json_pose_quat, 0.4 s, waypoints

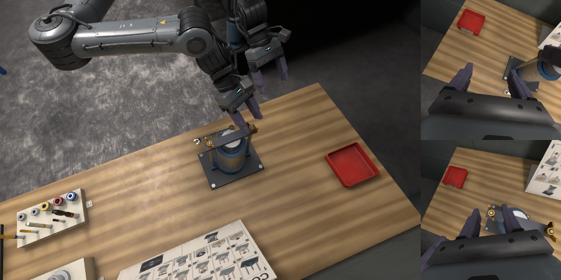R 582 -211 258, 64 11 -76, 20 -98 2, 48. L 515 -62 244, 64 -3 -77, -5 -100 0, 77. Base. Camera 793 -456 821, -38 20 -90, 59 81 -7
{"right": {"position": [0.582, -0.211, 0.258], "rotation": [0.023, -0.934, -0.098, -0.343], "gripper": 0.048}, "left": {"position": [0.515, -0.062, 0.244], "rotation": [0.008, 0.939, -0.022, 0.342], "gripper": 0.077}, "base": [0.000, 0.000, 0.000]}

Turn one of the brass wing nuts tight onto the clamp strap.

{"right": {"position": [0.569, -0.221, 0.269], "rotation": [-0.074, -0.868, -0.370, -0.322]}, "left": {"position": [0.515, -0.061, 0.244]}}
